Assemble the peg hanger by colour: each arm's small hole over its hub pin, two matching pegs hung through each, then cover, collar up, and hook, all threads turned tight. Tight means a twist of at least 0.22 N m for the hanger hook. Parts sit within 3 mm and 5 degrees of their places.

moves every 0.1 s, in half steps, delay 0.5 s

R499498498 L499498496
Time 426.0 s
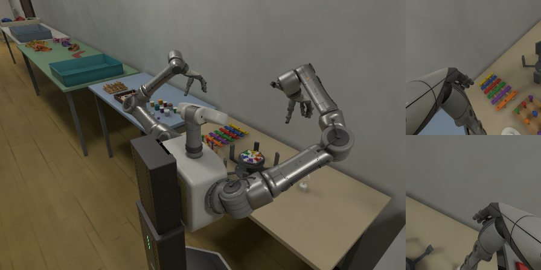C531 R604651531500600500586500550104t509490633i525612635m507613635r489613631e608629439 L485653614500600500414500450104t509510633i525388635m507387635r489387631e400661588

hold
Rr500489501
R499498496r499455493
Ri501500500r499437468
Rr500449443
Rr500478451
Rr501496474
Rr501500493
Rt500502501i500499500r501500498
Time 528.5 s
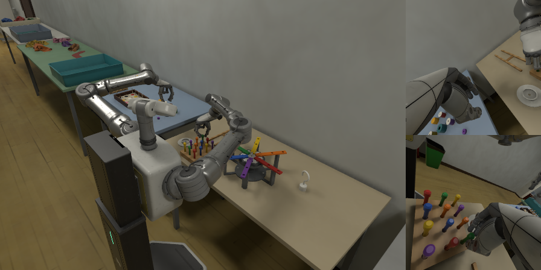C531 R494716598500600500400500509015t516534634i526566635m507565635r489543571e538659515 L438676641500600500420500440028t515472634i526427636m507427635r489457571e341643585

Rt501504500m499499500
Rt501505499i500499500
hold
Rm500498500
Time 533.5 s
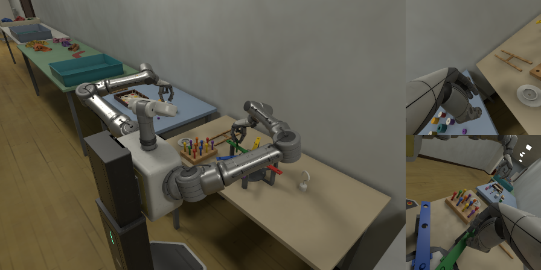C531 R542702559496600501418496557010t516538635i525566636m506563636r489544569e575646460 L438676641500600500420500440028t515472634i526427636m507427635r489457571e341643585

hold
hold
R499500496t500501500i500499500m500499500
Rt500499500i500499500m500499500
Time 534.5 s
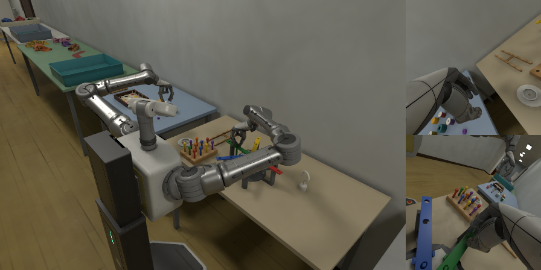C531 R542706559496600501418496557011t516537635i525566636m506564637r489544569e575648461 L438676641500600500420500440028t515472634i526427636m507427635r489457571e341643585

R464474503501492498500t499491499i500508499m500509499r500499502e489480518
R445488506501488498500e489490526
R423496508500484500500i500502500
R406498510500480500500m501501500r500500501
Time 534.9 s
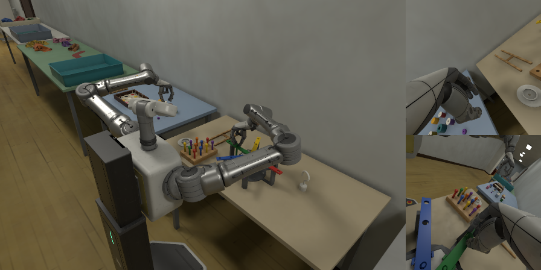C531 R542704559496600501418496557014t516536635i525568636m506565637r489544569e575647460 L438676641500600500420500440028t515472634i526427636m507427635r489457571e341643585

R397498512499478498500
R396498511501476498500e471492563
R397498512501476498500e467490562
R398498510501478498500e465496563
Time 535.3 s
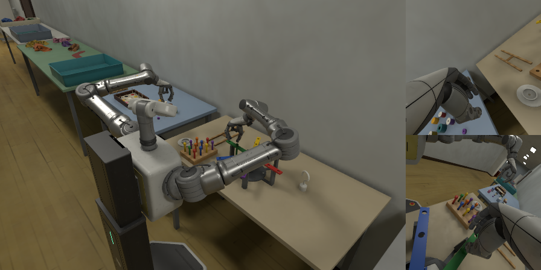C531 R535699560497600501415497552032t515527634i525576635m506575636r489543571e573643464 L438676641500600500420500440028t515472634i526427636m507427635r489457571e341643585

R397498512502478501500e462502566
R397500512502478501500e457502567
R404506510501480498500e456504565
R415514508501482498500e457510559
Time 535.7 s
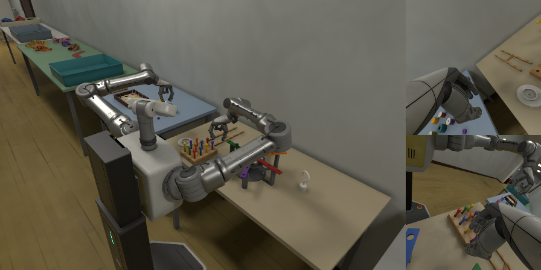C531 R513698563498600500407498537034t514526634i525576635m507575636r489543571e568641475 L438676641500600500420500440028t515472634i526427636m507427635r489457571e341643585

R438532506502486501500e469520546
R462546502501492502500e482524530
R484542498502496501500e490524520
R495528497
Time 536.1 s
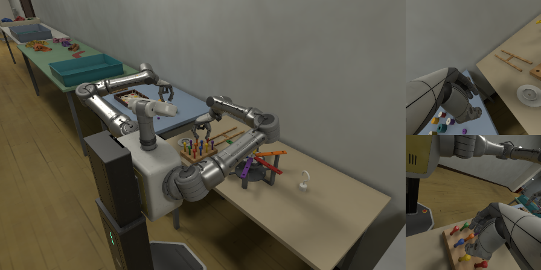C531 R490699566499600500402499521034t514526634i525576635m507575636r489543571e559640489 L438676641500600500420500440028t515472634i526427636m507427635r489457571e341643585

hold
hold
R501498498500500500500
hold
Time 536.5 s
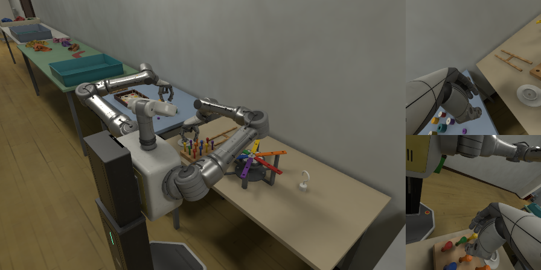C531 R476705568500600500401500510034t514526634i525576635m507575636r489543571e552643499 L438676641500600500420500440028t515472634i526427636m507427635r489457571e341643585

R501502498t500501500i501499500m500498500
R499512498t501505500i501495500m500494500
R499522498t501508500i500492500m500491500
R501526496t502510500i500490500m500494499
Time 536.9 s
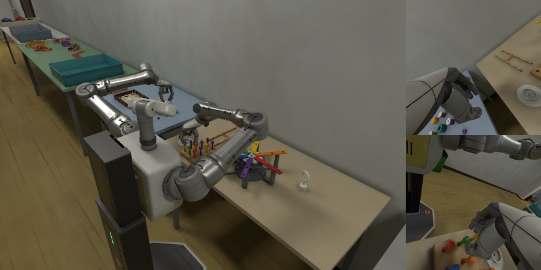C531 R475709568500600500400500509034t514526634i525576635m507575636r489543571e552645500 L438676641500600500420500440028t515472634i526427636m507427635r489457571e341643585

R501524496t501508500i500495500m500494499
R499514498t500503500i500495500m500495500
Rt500499500i500499500m499500500
Rt500503499i499497499m499499499r500500498
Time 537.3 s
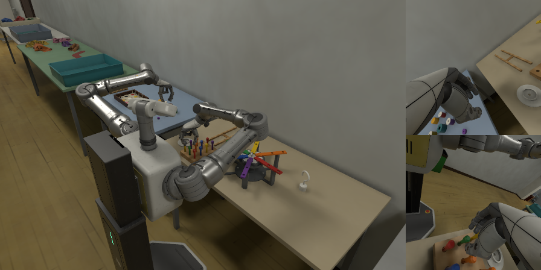C531 R475711568500600500400500509030t515527634i526575635m507573636r489543571e552646500 L438676641500600500420500440028t515472634i526427636m507427635r489457571e341643585

Rt500503499m500500499r500500497
Rt500501500i499499500m500499500
Ri500499500m500499500
hold
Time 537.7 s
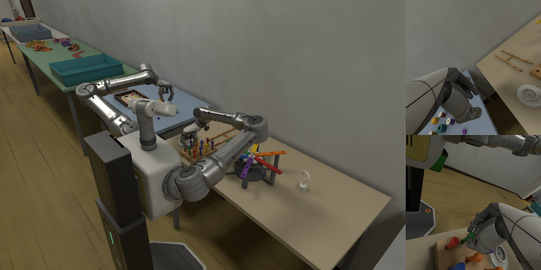C531 R475716568500600500400500509012t516537634i526566636m507565635r489543571e552649501 L438676641500600500420500440028t515472634i526427636m507427635r489457571e341643585

Rt500501501m500499500
hold
Rm500499500
Rt501504500
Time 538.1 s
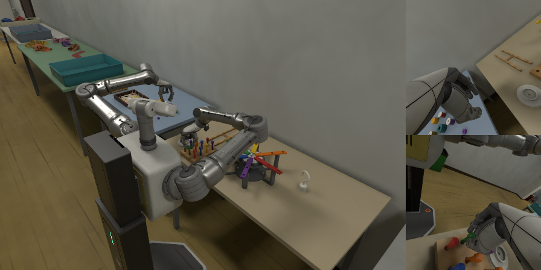C531 R475716568500600500400500509012t516537634i525565635m507564635r489543569e552649501 L438676641500600500420500440028t515472634i526427636m507427635r489457571e341643585

Rt501505499m500498500
hold
hold
hold
Rm500498500
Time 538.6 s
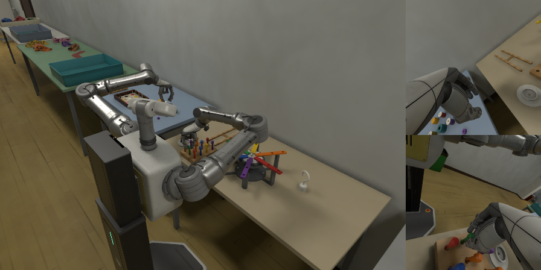C531 R475716568500600500400500509012t516536635i525564635m506564635r489543569e552649501 L438676641500600500420500440028t515472634i526427636m507427635r489457571e341643585

R501500498
Rt501504499i499499500
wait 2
R499490498
R499478498e496488501
R499458496e494476498
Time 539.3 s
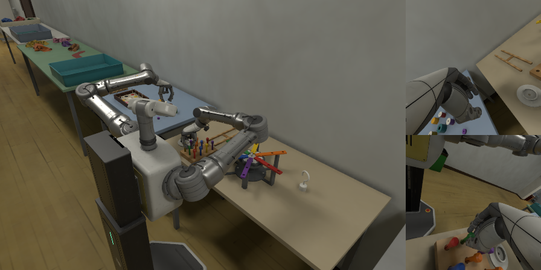C531 R475716568500600500400500509010t516537635i526565635m506563636r489543569e552649501 L438676641500600500420500440028t515472634i526427636m507427635r489457571e341643585

R499436496e495470495
R501418498e493466494
R504406499e492460492
R517410498500504500500e495460486
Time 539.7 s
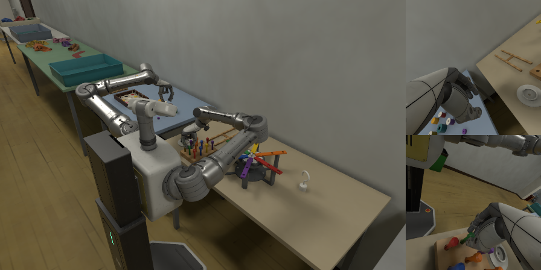C531 R475715568500600500400500509010t516538635i525565636m507564636r489543569e552649501 L438676641500600500420500440028t515472634i526427636m507427635r489457571e341643585

R535420501500508500500e503468480
R559442503499514502500e515482473
R578466504499518502500e525496467
R594482506500522500500e528502466
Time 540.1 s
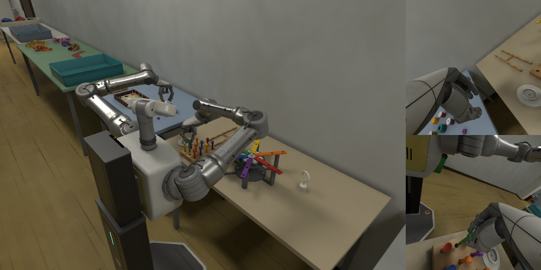C531 R475702568500600500400500509010t516538635i525565636m507564636r489543569e551642499 L438676641500600500420500440028t515472634i526427636m507427635r489457571e341643585

R597494507500522500500e528504466
R597498507501522498500
R598498505499524498500
R595500507498524499500
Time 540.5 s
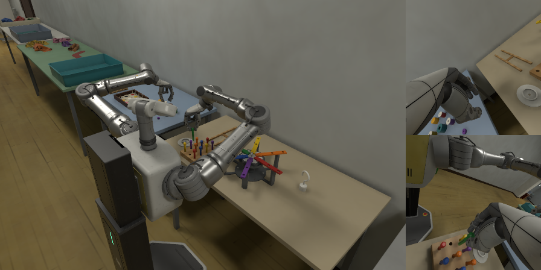C531 R483685569500600500401500515010t516538635i525565636m507564636r489543569e553634493 L438676641500600500420500440028t515472634i526427636m507427635r489457571e341643585

R589500507500520500500e514506479
R573500505501516498500
R553500502501512498500
R531508500501508498500
